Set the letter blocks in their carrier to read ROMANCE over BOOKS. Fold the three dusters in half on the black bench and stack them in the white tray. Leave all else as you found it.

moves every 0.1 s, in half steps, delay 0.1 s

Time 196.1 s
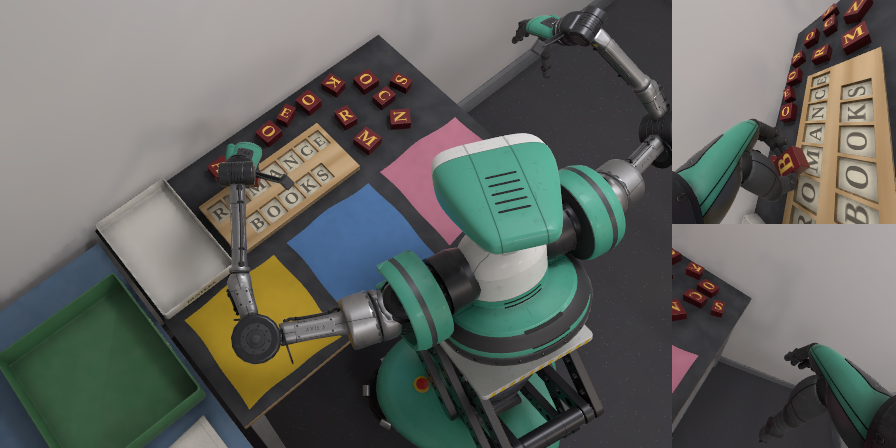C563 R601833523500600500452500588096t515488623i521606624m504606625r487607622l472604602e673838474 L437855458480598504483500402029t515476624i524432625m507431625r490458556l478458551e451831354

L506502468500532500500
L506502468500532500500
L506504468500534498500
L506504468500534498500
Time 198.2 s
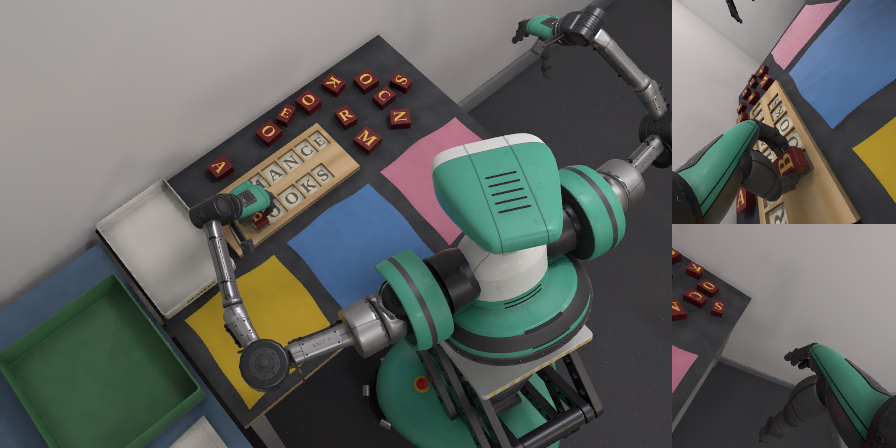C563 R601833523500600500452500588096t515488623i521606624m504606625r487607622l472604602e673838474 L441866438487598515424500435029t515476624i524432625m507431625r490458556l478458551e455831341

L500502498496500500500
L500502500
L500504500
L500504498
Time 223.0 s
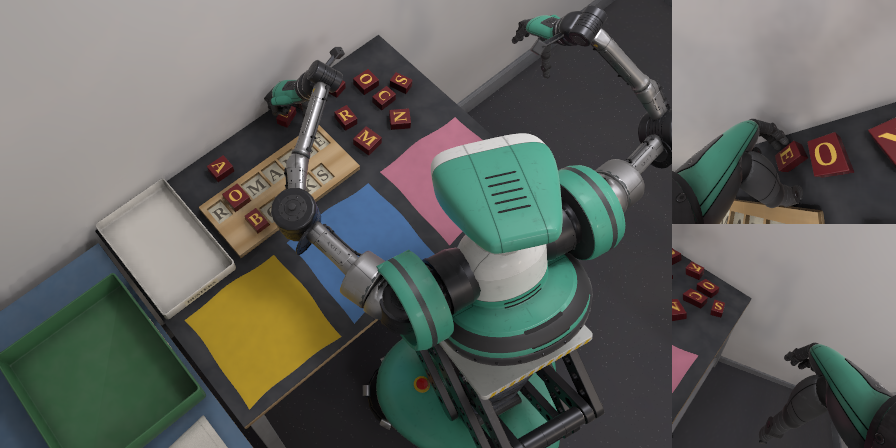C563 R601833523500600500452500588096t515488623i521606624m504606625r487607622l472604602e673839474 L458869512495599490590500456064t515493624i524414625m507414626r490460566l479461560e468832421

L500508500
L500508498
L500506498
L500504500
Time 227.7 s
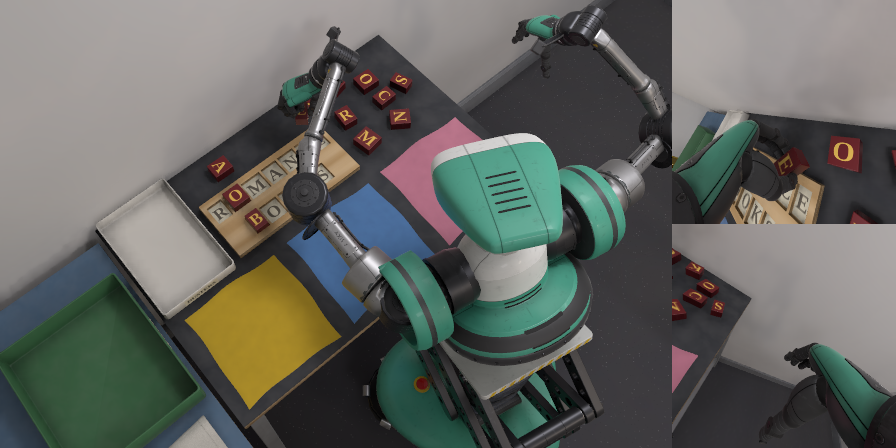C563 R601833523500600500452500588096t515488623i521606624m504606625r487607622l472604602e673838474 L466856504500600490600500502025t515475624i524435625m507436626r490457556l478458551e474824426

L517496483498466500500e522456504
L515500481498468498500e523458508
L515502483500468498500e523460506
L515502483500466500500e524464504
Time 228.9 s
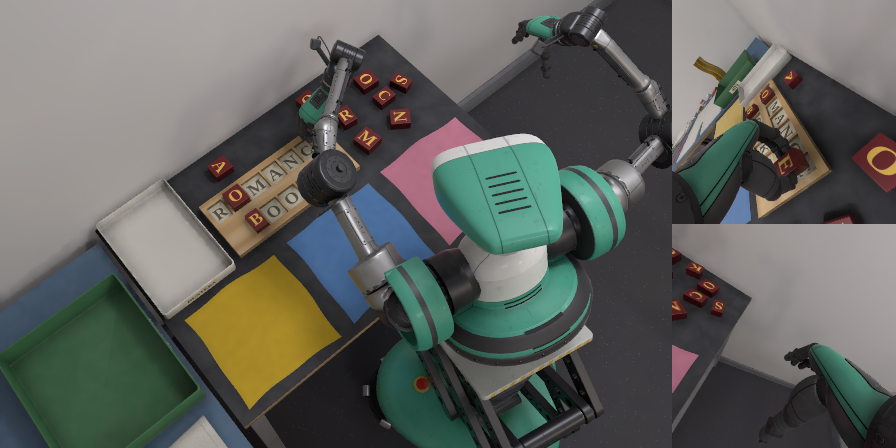C563 R601833523500600500452500588096t515488623i521606624m504606625r487607622l472604602e673838474 L475864493507599492578500562025t515475624i524435625m507436626r490457556l478458551e485807429

L502512498500500500500
hold
L500502498
hold
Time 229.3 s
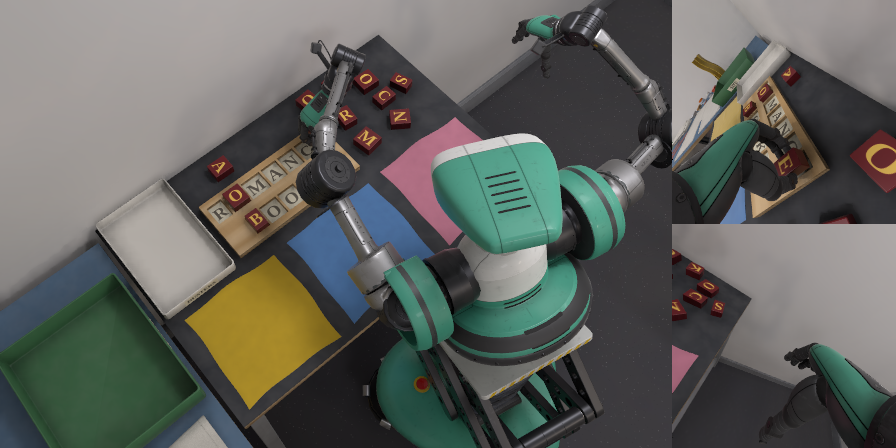C563 R601833523500600500452500588096t515488623i521606624m504606625r487607622l472604602e673839474 L475866493506599492578500562025t515475624i524435625m507436626r490457556l478458551e484808430

Lt503482496i498509498m499510496
L500498500
hold
hold
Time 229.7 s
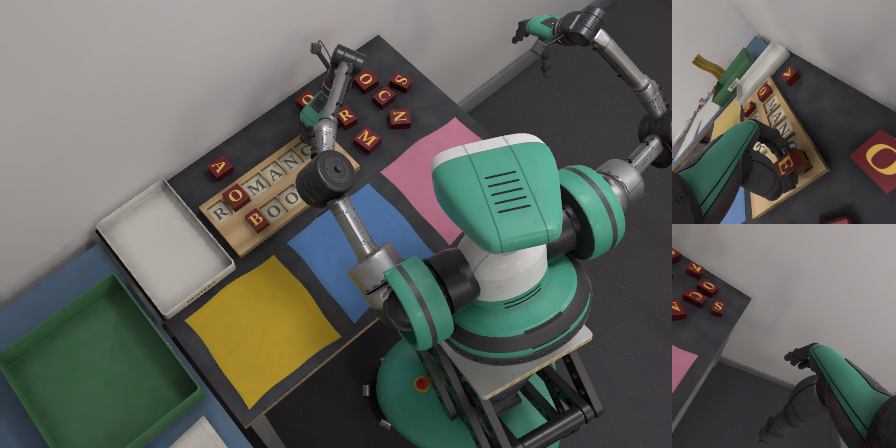C563 R601833523500600500452500588096t515488623i521606624m504606625r487607622l472604602e673839474 L475866493506599492578500562025t516476625i524435626m506436626r490457556l478458551e484808429

L500500500498500498500t501481495
hold
L500502502498500500500
hold
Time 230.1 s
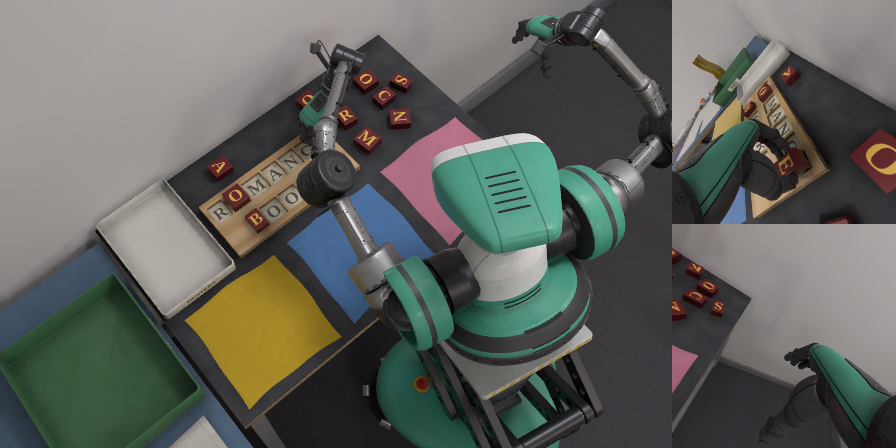C563 R601833523500600500452500588096t515488623i521606624m504606625r487607622l472604602e673839474 L475866493507599491578500562025t516476625i524435626m506436626r490457556l478458551e484809430

L500504500
L500504498
L500506498t500482495m500509496
L500504500
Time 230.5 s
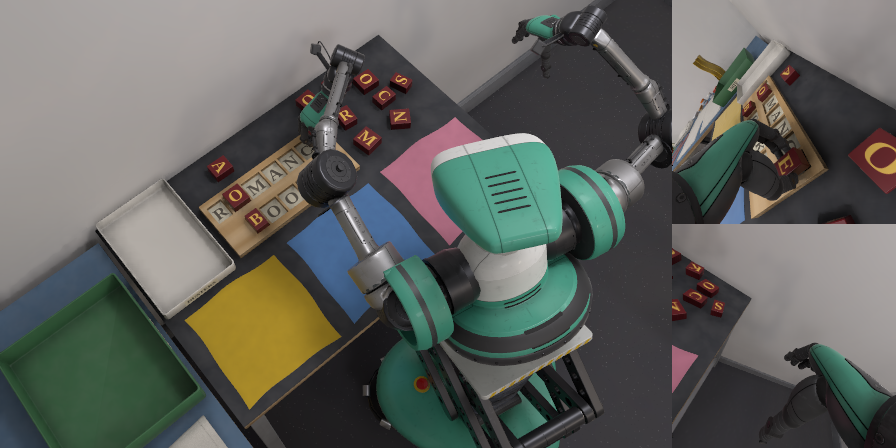C563 R601833523500600500452500588096t515488623i521606624m504606625r487607622l472604602e673839474 L475867493507599491578501562025t516476625i524435626m506436626r490457556l478458551e485810430

L500504500
L500506500
hold
L500504498
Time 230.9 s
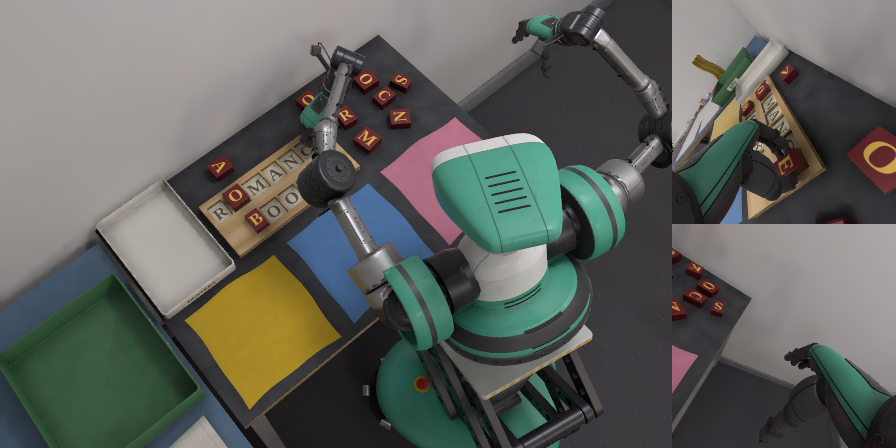C563 R601833523500600500452500588096t515488623i521606624m504606625r487607622l472604602e673839474 L475869494507599491578500562025t515476625i523435626m506436626r490457556l478458551e485810430

hold
L500502500
L500500500
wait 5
Lt501489497i500505498m500505498
Lt500498500i500501500m500501500
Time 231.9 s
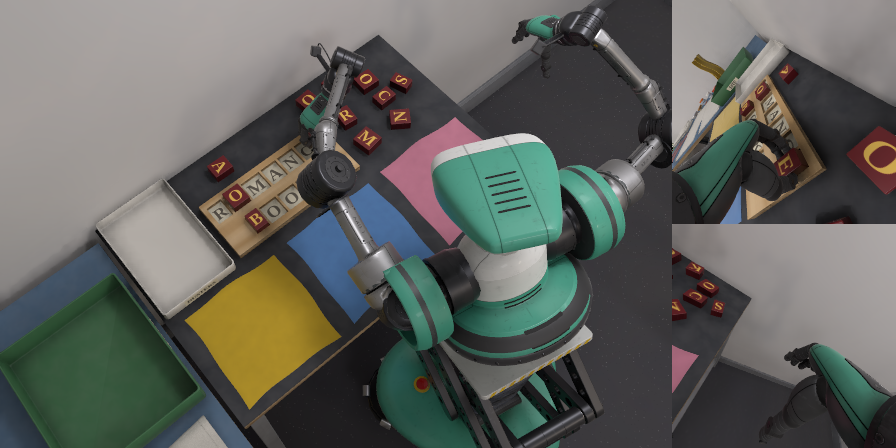C563 R601833523500600500452500588096t515488623i521606624m504606625r487607622l472604602e673839474 L475869493507599491578501562025t515476625i523436626m506436625r490457556l478458551e484810430

Lt500501500i500499500m500499500
Lt500501500i500498500m500498500
Lt500501500i500497500m500498500
Lt500502500i500497500m500497500
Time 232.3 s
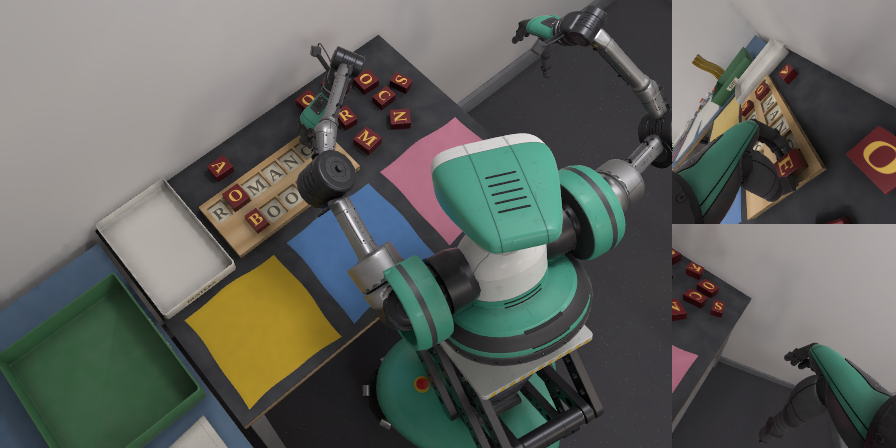C563 R601833523500600500452500588096t515488623i521606624m504606625r487607622l472604602e673839474 L475869493507599491578501562028t514478625i524435626m507435626r490457556l478458551e484810430

Lt500506500i500490500m500491500r500501502l500501501
Lt500510500i500483500m500487500r500501504l500501503
Li500486500m500488500r500503505l501503504
Lt501505500i500493500r500501506l501501505
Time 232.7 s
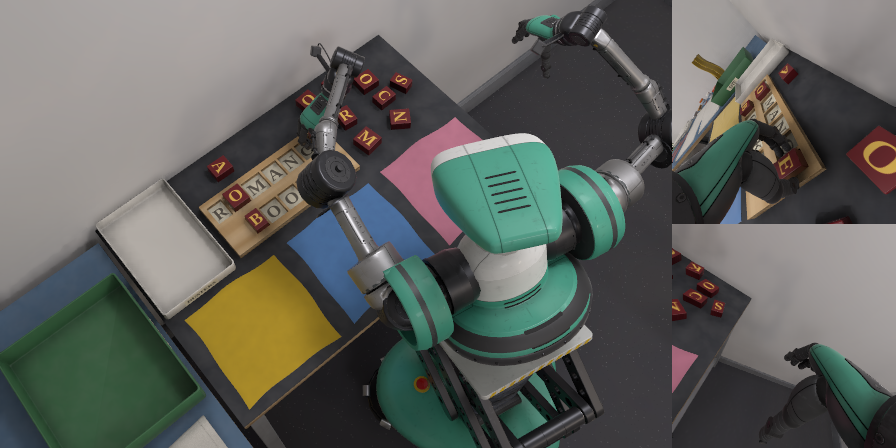C563 R601833523500600500452500588096t515488623i521606624m504606625r487607622l472604602e673839474 L475869493507599491578501562043t514483625i524425626m507426626r490458558l478459552e484810430

Lt501501500i500499500
Li500501500r500499503l500500503
Lr500500502
Lr500500502l500500502
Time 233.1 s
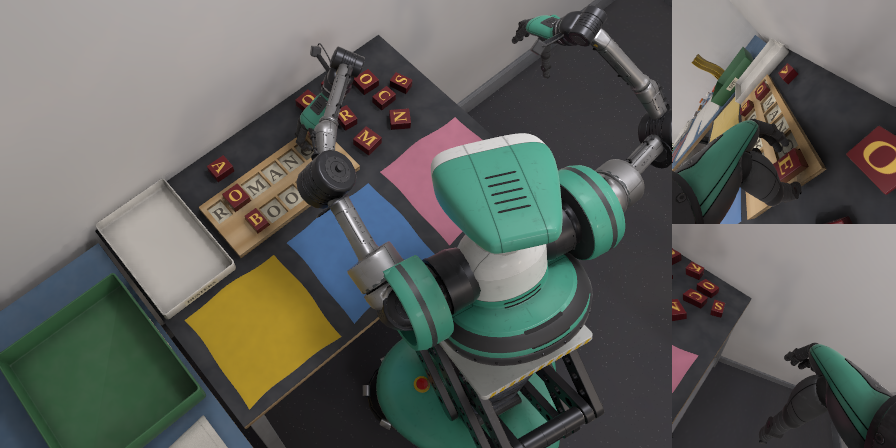C563 R601833523500600500452500588096t515488623i521606624m504606625r487607622l472604602e673839474 L475869493507599491578500562054t515488625i524418626m507419626r490459564l479461558e484810430

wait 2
L502492500r500500501
L502474500
L500462500500506500500
L500460502500516500500
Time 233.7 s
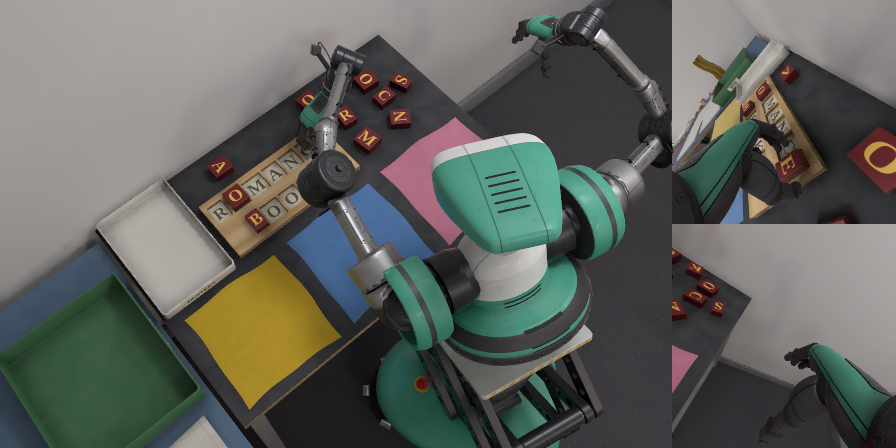C563 R601833523500600500452500588096t515488623i521606624m504606625r487607622l472604602e673839474 L475867493507599490578501562054t515488625i524418626m507419626r490459566l479461559e485810430

L502468504500524500500
L504480504500530500500
L502490504500534500500
L502494504500534500500
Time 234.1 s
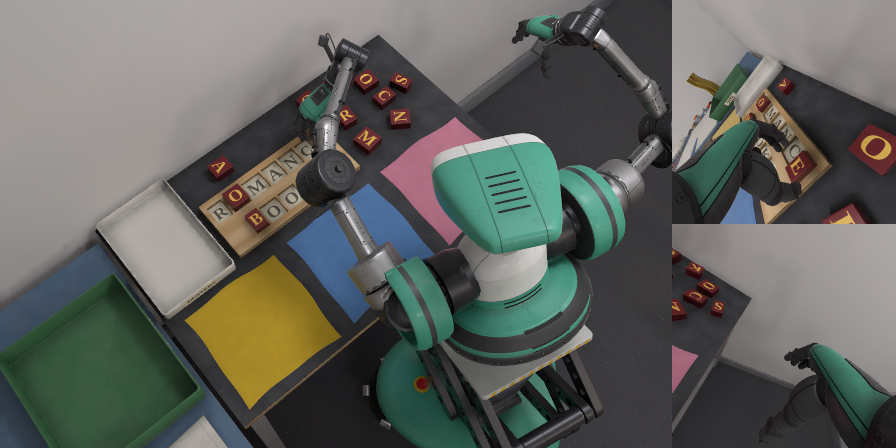C563 R601833523500600500452500588096t515488623i521606624m504606625r487607622l472604602e673839474 L476860494505599489587500549054t515488625i524418626m507419626r490459566l479461559e484805428

L504492506500534500500e493480482
L504492504500534500500
L504492504500534500500
L502494504500534500500
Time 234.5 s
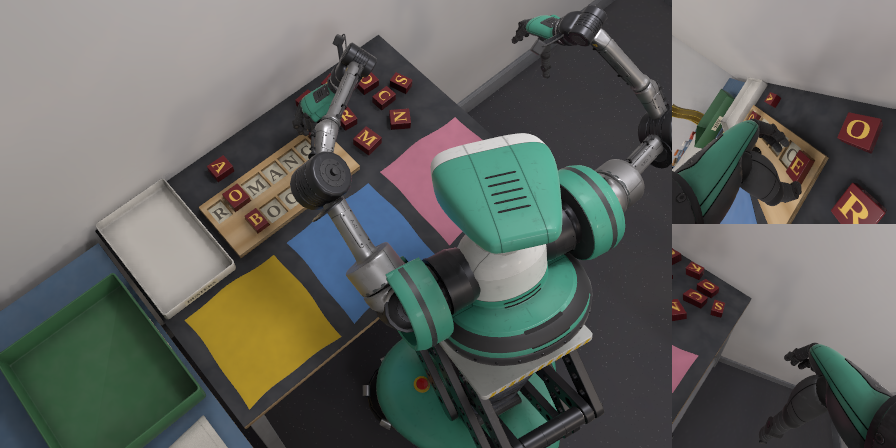C563 R601833523500600500452500588096t515488623i521606624m504606625r487607622l472604602e673839474 L476859495502599488597501524054t515488625i524418626m507419626r490459566l479461559e482802424

L502494504500532500500
L502494504500528500500
L502494504500524500500
L502496502500518498500
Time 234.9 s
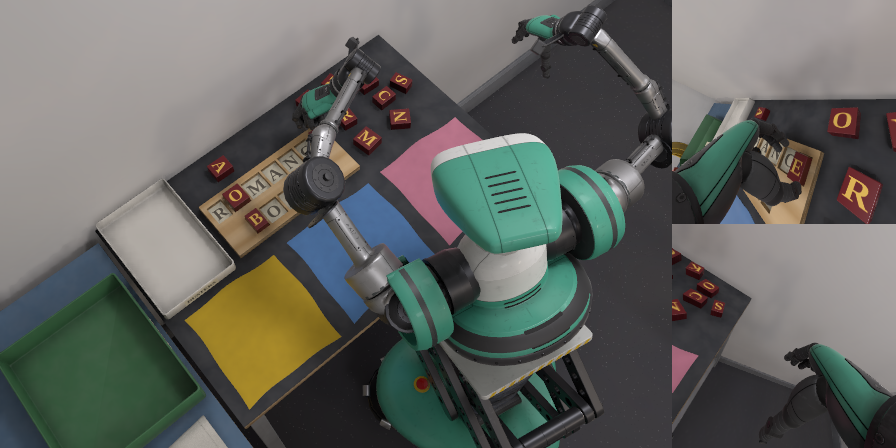C563 R601833523500600500452500588096t515488623i521606624m504606625r487607622l472604602e673839474 L477858496500599488600501501054t515488625i524418626m507419626r490459566l479461559e479800421

L502498500502512500500
L500498500502508500500
hold
hold
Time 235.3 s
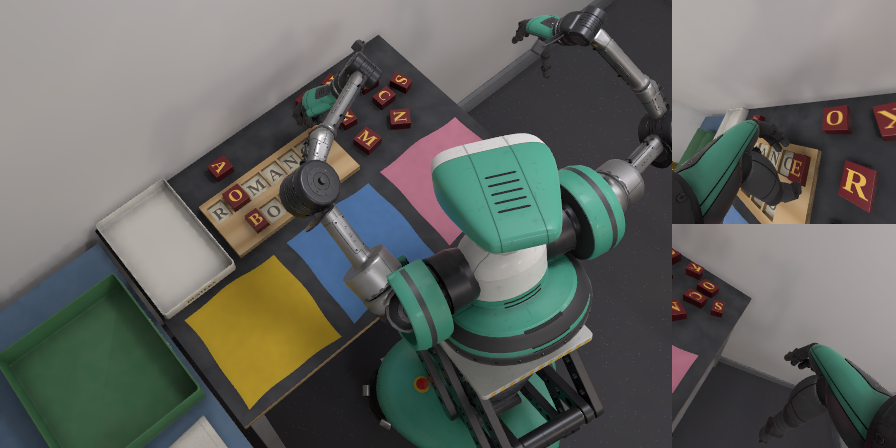C563 R601833523500600500452500588096t515488623i521606624m504606625r487607622l472604602e673839474 L477857497499599488599500490054t515488625i524418626m507419626r490459566l479461559e477799419

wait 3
L500500498
hold
hold
L498504504500506500500
L499506508498512500500e502498500
L501504508498522500500e500492494
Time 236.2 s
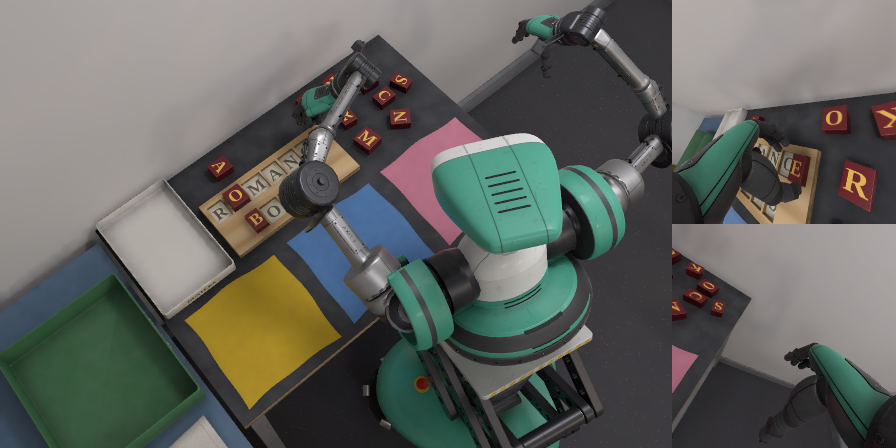C563 R601833523500600500452500588096t515488623i521606624m504606625r487607622l472604602e673839474 L477858497499599488599500488054t515488625i524418626m507419626r490459566l479461559e477800419

L502496506500528500500e489494485
L502494504500532500500
L502496504498534502500
L502496506498536502500
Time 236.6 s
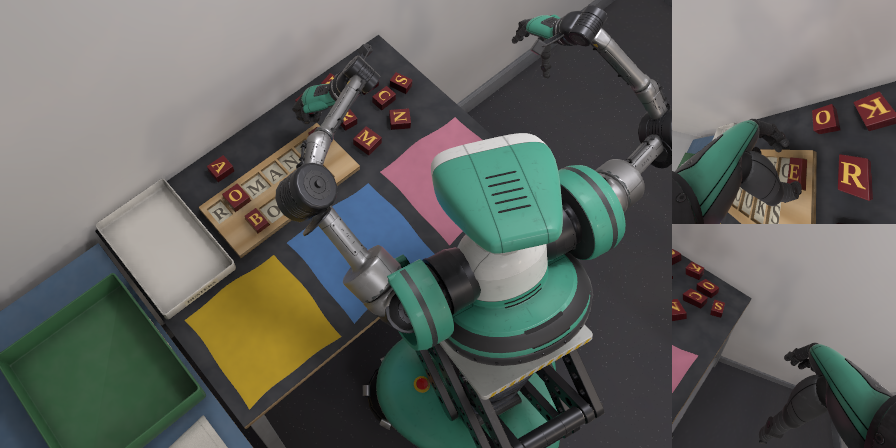C563 R601833523500600500452500588096t515488623i521606624m504606625r487607622l472604602e673838474 L477858498496599487595500469054t515488625i524418626m507419626r490459566l479461559e475799416

L502494506500536500500
L500494506500534500500
L502494504498534500500e487498481
L502496506498536500500
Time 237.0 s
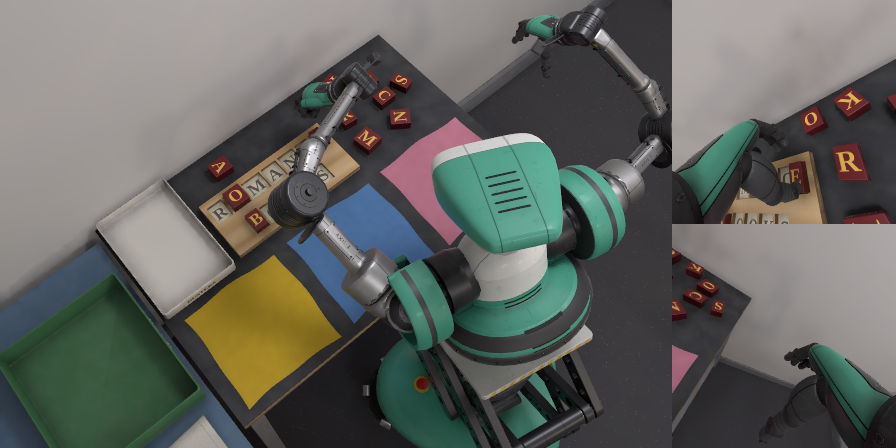C563 R601833523500600500452500588096t515488623i521606624m504606625r487607622l472604602e673838474 L477857500492599488584500445054t515488625i524418626m507419626r490459566l479461559e471799412

L499496508500534500500
L499498508500534500500
L499498508500534502500
L499496508500536502500e489500483
